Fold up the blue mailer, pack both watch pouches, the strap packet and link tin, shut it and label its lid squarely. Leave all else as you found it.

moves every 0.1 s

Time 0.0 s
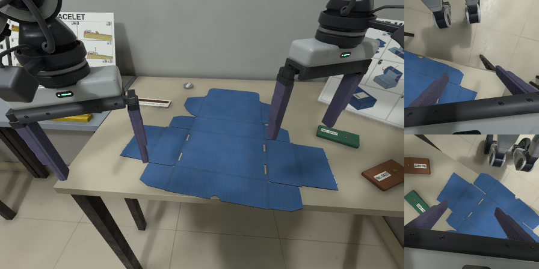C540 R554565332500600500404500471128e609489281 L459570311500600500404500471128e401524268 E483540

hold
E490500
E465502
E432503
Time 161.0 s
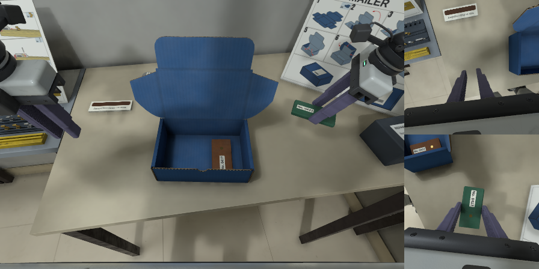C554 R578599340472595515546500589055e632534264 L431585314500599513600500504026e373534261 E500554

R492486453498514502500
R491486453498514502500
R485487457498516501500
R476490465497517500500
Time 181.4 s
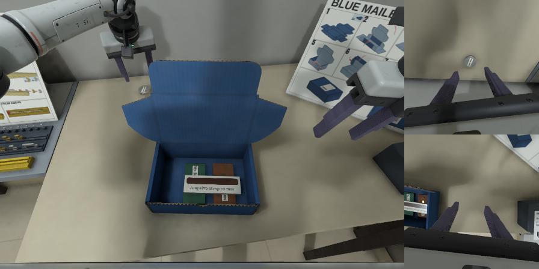C554 R574585314492599515600508498069e636530256 L450606389488595529407500463069e425538303 E500554

L501522504
L501530504
L501526503
L500519502
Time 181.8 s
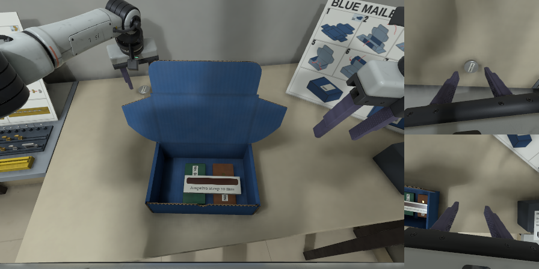C554 R574585314492599515600508498069e636530256 L450616391488595529407500463069e429543303 E500554

L500516501
L500511501
L500506500500500499500
hold
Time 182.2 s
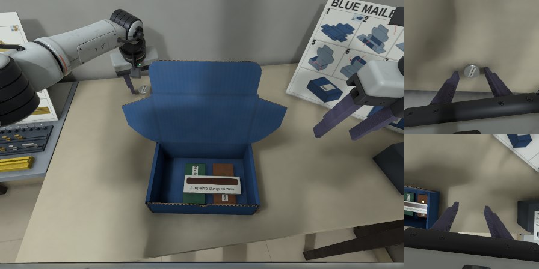C554 R574585314492599515600508498069e636530256 L450622391489595529407500463069e430545303 E500554

hold
L501499500500500500460
L501499500500500500460
L500500500500500500460
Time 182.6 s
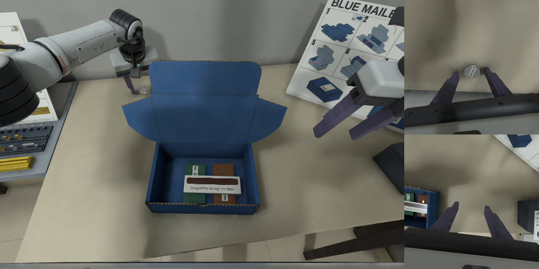C554 R574585314492599515600508498069e636530256 L450621391489595529407500463066e430545303 E500554

L500500500
L500500500500500500460
L500500500500500500490
L500497500500500500490
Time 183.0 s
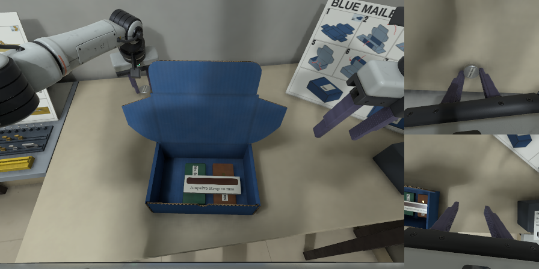C554 R574585314492599515600508498069e636530256 L450621391489595529407500463040e430545303 E500554

L500492500500500500490
L500484500
L500476500
L499470500
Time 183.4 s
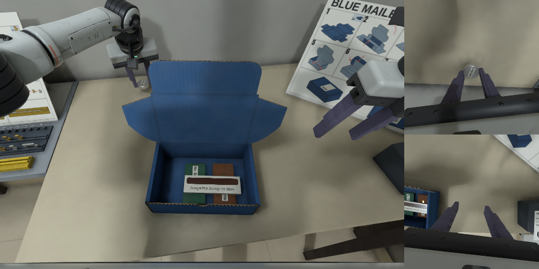C554 R574585314492599515600508498069e636530256 L450613391489595529407501463040e428542303 E500554

L499467500
L500473500
L500486499
hold
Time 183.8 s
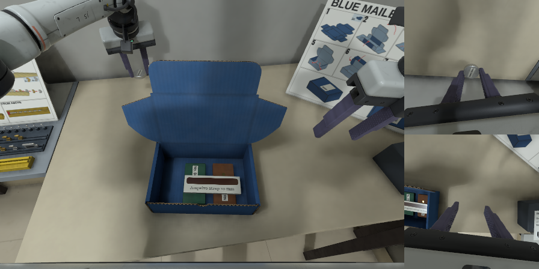C554 R574585314492599515600508498069e636530256 L450604391489595529407500463040e427537303 E500554

hold
hold
L494496483500496500500
L487491465500491500500
L482487455500489500500
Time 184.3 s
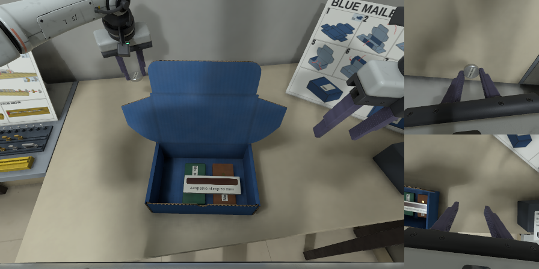C554 R574585314492599515600508498069e636530256 L447602384487595529410501457040e417535300 E500554

L482487452499489500500
L482488451499489500500
L481487451499488500500
L482487451498488500500
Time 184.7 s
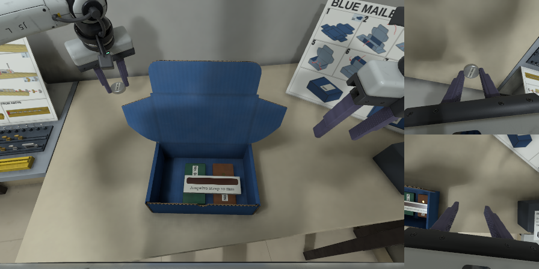C554 R574585314492599515600508498069e636530256 L439596363482595527418501442040e398532291 E500554

L483489450497488499500
L487491448495488498500
L490494447493487497500
L494497445491487495500
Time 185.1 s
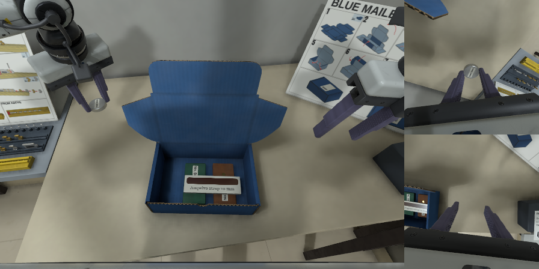C554 R574585314492599515600508498069e636530256 L433592340481596518430500428040e387531281 E500554

L497499444490488494500
L499500443489488493500
L499500443488488493500
L502500444488487493500
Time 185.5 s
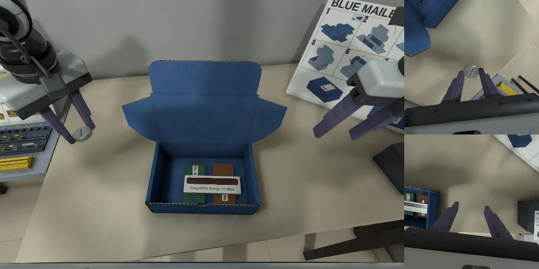C554 R574585314492599515600508498069e636530256 L433592316489599502444495417040e379532271 E500554

L506501446489486494500
L519501458492486497500e497498495
L536500474496487500500e514496520
L547500489499488503500e527497538
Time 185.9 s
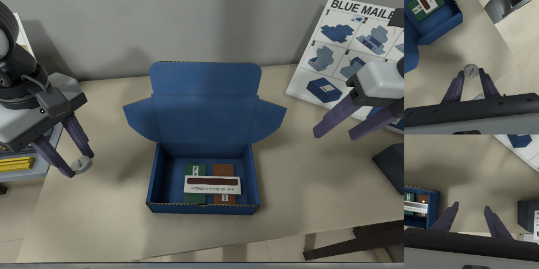C554 R574586314492599515600508498069e636530256 L441592298495599490462488408040e379532271 E500554

L550500499502488505500e539497546
L551500503504489507500e546493547
L550500503506489508500
L550500503507489509500e560481538
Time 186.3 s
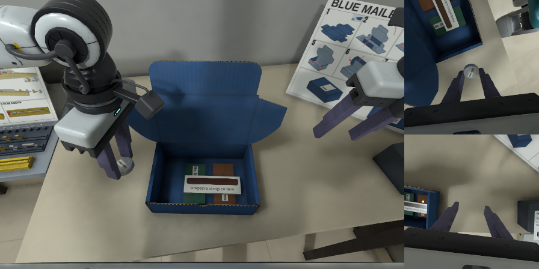C554 R574586314493599515600508498069e636530256 L463592298485599493479490403040e399529291 E500554

L549501503508490510500e569474532
L543511502508491510500e567478523
L535525502507492508500e557493515
L522538502504494504500e537512509
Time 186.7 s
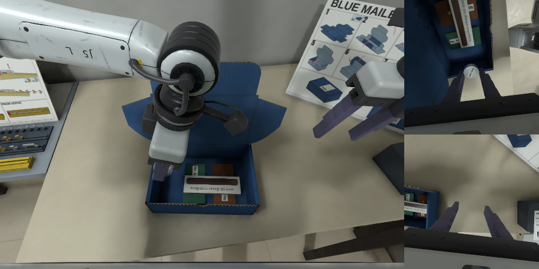C554 R574586314493599515600508498069e635530256 L482598300470595501495499400040e428521303 E500554

L509547501502496501500
L501544501
L500535500
L500526500
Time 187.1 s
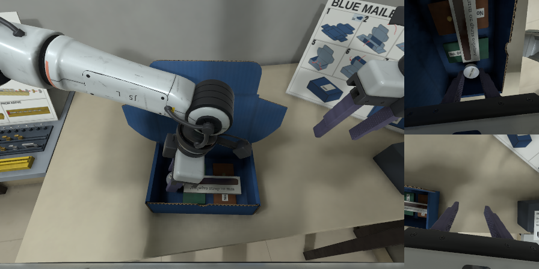C554 R574585314492599515600508498069e636530256 L485616300468595501498501400040e434531304 E500554

L500519500
L500511500
L500506499
hold
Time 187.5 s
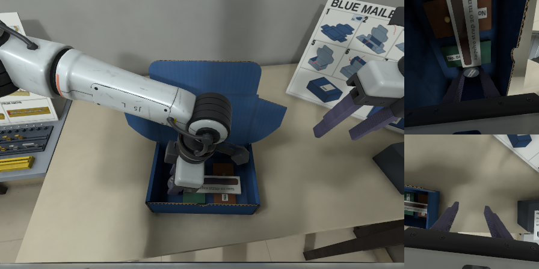C554 R574585314492599515600508498069e636530256 L485620300468595502498501400040e434533305 E500554

L500506499499500499500
L500506499499500499515
L500506499499500500514
hold
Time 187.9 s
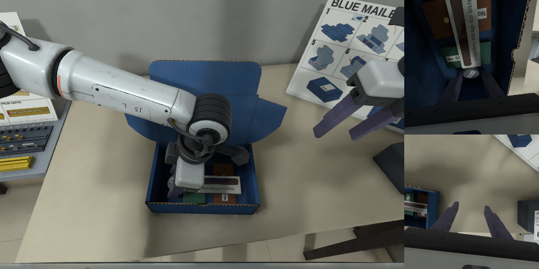C554 R574585314492599515600508498069e636530256 L485621300468595501499500400055e435533304 E500554

hold
hold
L500495500
L500487500
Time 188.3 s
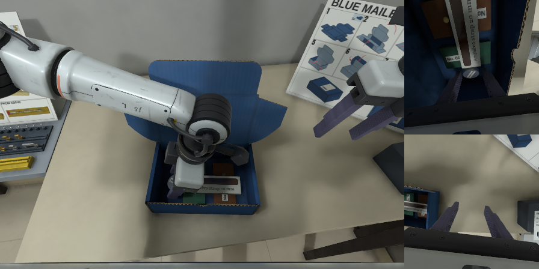C554 R574585314492599515600508498069e636530256 L485619300468595501499500400054e434533304 E500554

L500478500
L500470500
L500465500
L500461500
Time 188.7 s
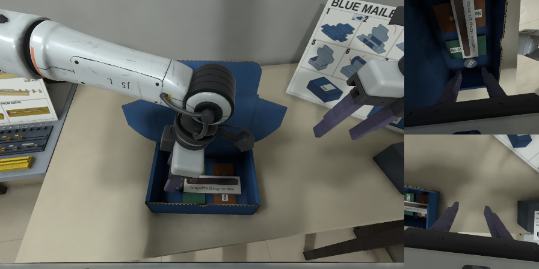C554 R574585314492599515600508498069e636530256 L485606300469595501498500400054e433527304 E500554

L500459500
L500460500
L500472500
L500489500
